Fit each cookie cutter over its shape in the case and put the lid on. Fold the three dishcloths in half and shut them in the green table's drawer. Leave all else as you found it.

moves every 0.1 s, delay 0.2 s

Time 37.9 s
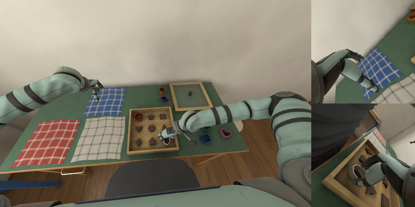C554 R517644292500600500400500495032t513514605i517559605m503559605e606568292 L431604340500600500507500400081t513510603i518411604m503410605e378563265 E495550

R500501499
hold
R501500498
R501501498t502514498i500492498m501495498
R500501499
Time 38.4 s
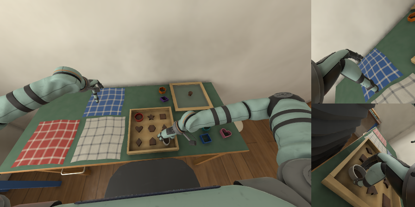C554 R517644292500600500400500495032t513514605i517559605m503559605e606568291 L431604340500600500507500400081t513510603i518411604m503410605e378563265 E495550

R500501499
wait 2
Rt500510499i500494499m500496499
Rt500504500i500498500m500499500
Rt500499500i500501500m500501500
Rt500499500i500501500m500501500
Rt500498500i500502500m500502500
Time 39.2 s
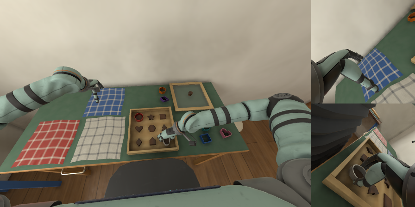C554 R517645292500600500400500495036t513512605i518560605m504560605e606569291 L431604340500600500507500400081t513510603i518411604m503410605e378563265 E495550

Rt500498500i500502500m500503500
Rt500495500i500507500m500507500
R500499499t500498500
Rt499500500
hold
hold
